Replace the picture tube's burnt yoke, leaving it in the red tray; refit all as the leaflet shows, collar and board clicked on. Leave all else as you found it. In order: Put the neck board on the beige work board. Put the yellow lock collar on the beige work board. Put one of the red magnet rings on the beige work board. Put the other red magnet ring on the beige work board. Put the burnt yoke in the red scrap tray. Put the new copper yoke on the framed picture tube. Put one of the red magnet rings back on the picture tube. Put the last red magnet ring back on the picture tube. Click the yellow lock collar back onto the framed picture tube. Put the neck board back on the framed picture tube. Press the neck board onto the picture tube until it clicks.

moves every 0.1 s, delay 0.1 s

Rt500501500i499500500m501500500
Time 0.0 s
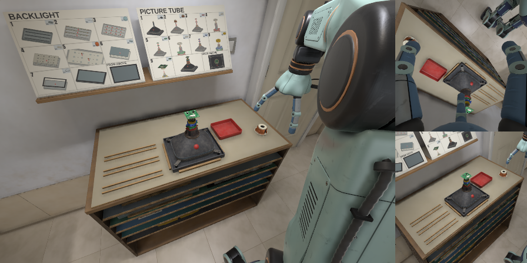C542 R572579366501600500416500446142t500418647i571541647m429541647e541510285

R494500500500501500500t500512500i490494500m510494500
R484500499500503500500
R470499497500505500500t500510499i491495499m509495499
R458499497500507500500t500507499i491495499m509495499
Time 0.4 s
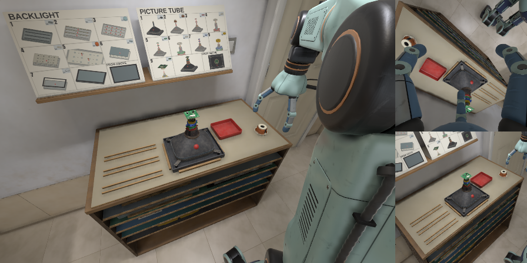C542 R567579366501600500414501449125t500429647i561535647m439535647e540510284

R450499496500508500500t500506500i490495500m510495500
R447499496500508501500t500505500i490494500m510494500
R446499496500509501500t500506500i489494500m511494500
R446500496499509501500t500507500i490494500m510494500
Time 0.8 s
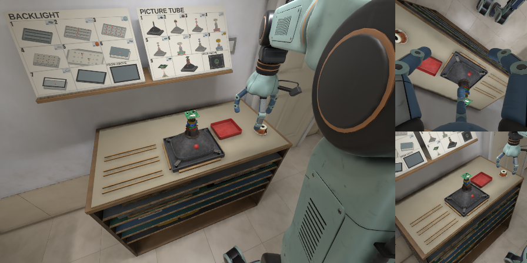C542 R545578365501600500408501460103t500437647i550529647m450529647e537509279

R446499496499509501500t500508500i496497500m504497500
R446499496500509501500t500509500i496497500m504497500
R447499496500509501500t500509500i496498500m504498500
R446499496500509501500t500508500
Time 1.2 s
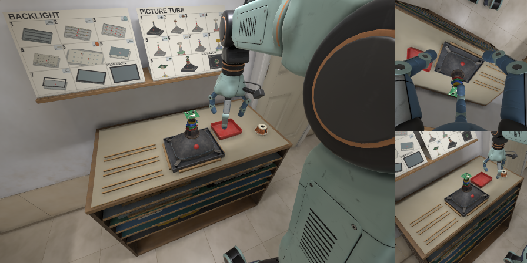C542 R521578363501600500404501473085t500447646i543524647m457524647e535509278

R445500497500509501500t500508500i485492498m515492498
R446500497500508501500t500503500i499500500m501500500
R447499497500508501500
R450499497499508501500i506503501m494503501
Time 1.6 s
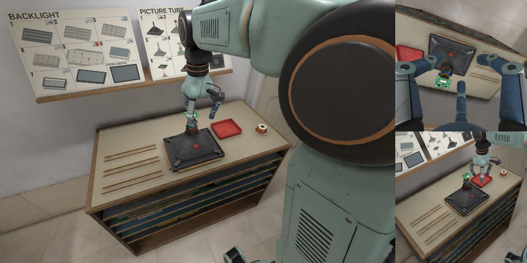C542 R497578362501600500401501486069t500455647i535521646m465521646e532510281

R457500497499507501500
R470501498500505501500
R483500498500503501500
hold
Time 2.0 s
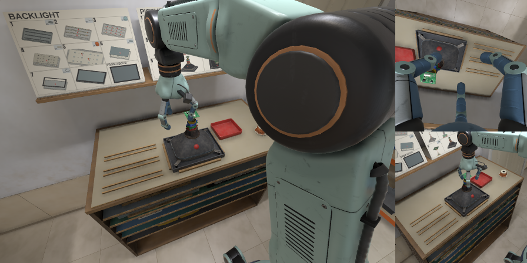C542 R481578360501600500400501495075t500454647i539523647m461523647e527513287

hold
R500500501500500501500
hold
B501500499
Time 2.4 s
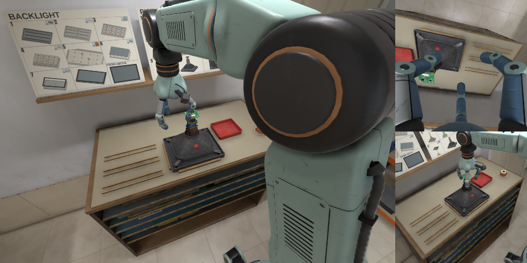C542 R480577361500600500400500496075t500454647i539523647m461523647e526513287

B510498491
B525495478
B540492465
B549491457
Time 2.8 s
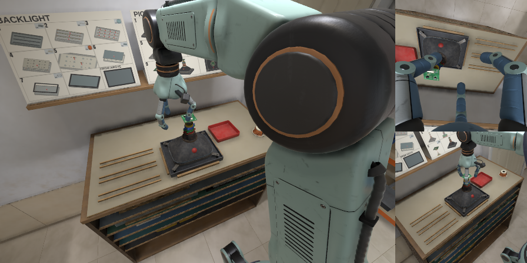C541 R480577361499600500400500496075t500454647i539523647m461523647e526513286

B551490454
R501500499 B547491458
B537493466
B522496480
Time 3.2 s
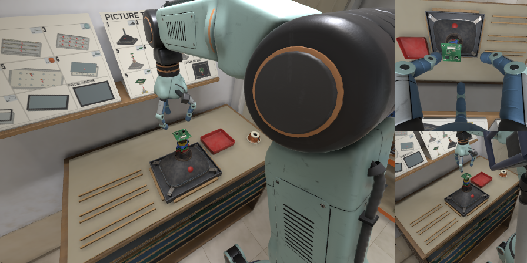C542 R480578360500600500400500496075t500454647i539523647m461523647e527513284

hold
hold
hold
hold
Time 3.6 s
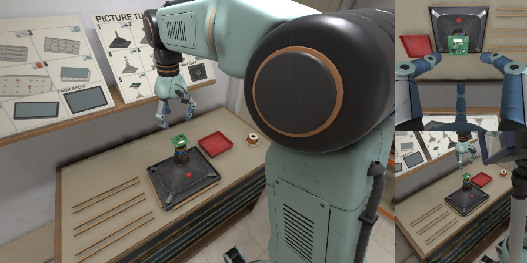C541 R480577361500600500400500496075t500454647i539523647m461523647e526513288

hold
hold
hold
R506506496
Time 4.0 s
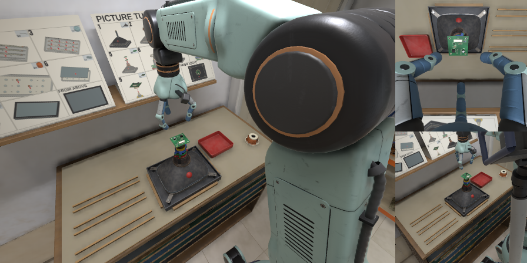C542 R480578361500600500400500496075t500454647i539523647m461523647e526513287

R511513493
R509521494
R505528497
R501532500
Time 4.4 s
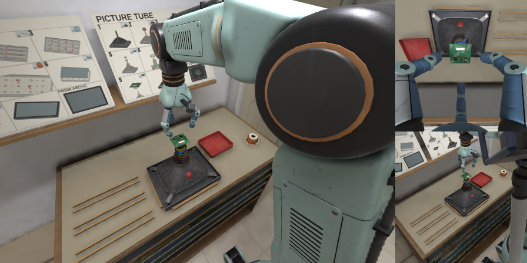C541 R483585358500600500400500496075t500454647i539523647m461523647e528512285

R500532500
R500532500
R500531500
R500527500
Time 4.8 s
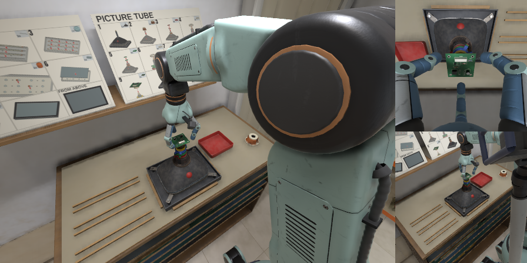C542 R484599358500600500400500496075t500454647i539523647m461523647e527512287

R500521500
R500512500
hold
hold
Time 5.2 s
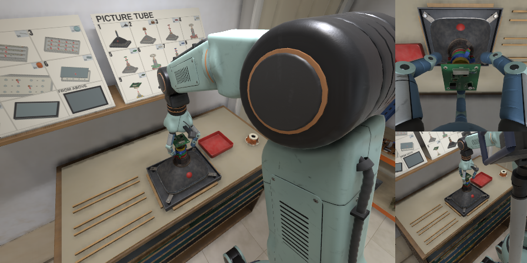C542 R484607358500600500400500496075t500454647i539523647m461523647e526514289

hold
R500500500t500512500i490494500m510494500
hold
Rt500512500i489494500m511494500
Rt500502499i498499499m502499499
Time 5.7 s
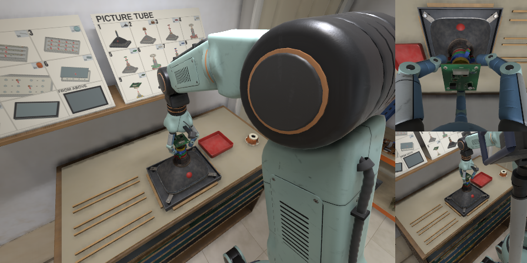C542 R484607358500600500400500496056t500465647i531518647m469518647e526513289

Rt500505499i494496498m506496498
Rt500508498i491495497m509495497
Rt500509498i489494497m511494497
R500500500500501500500t500509498i491495497m509495497
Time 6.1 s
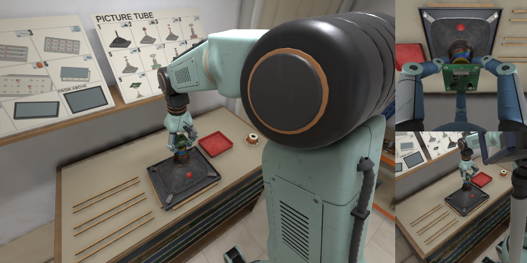C542 R484607358500600500400500496040t500470646i523513645m477513645e526513289

Rt500508498i494496498m506496498
Rt500508498
R499498499
R499494499
R499491499m505497498
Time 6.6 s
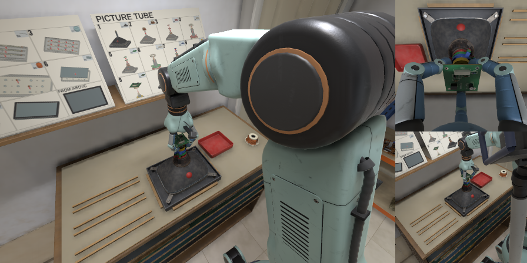C542 R484607358500600500400500497034t500472645i520512644m480512644e526513288

R499489499
R499490499t500507498i494495498m505497498
R500492501
R500494501i494493498m504498499
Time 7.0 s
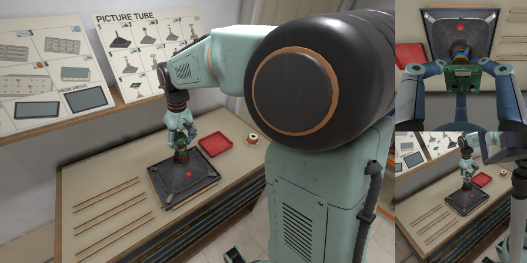C541 R484603358500600500400500497031t500474645i520513644m482511644e526513288

R500497500
hold
hold
R500492500
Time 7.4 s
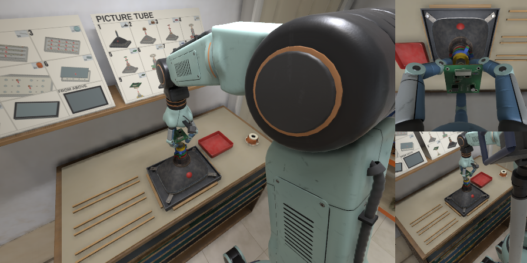C542 R484601358500600500400500497031t500474645i520513645m482510644e527513287

R499484498
R493482494i494492497m503499499
R486485488
R477492479
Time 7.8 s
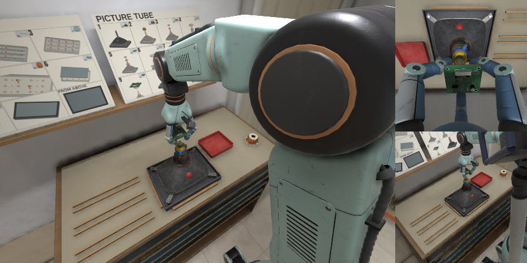C542 R483596357500600500400500497031t500474645i520513645m482511644e527512286

R470498472
R465500467
R462502465
R461506464
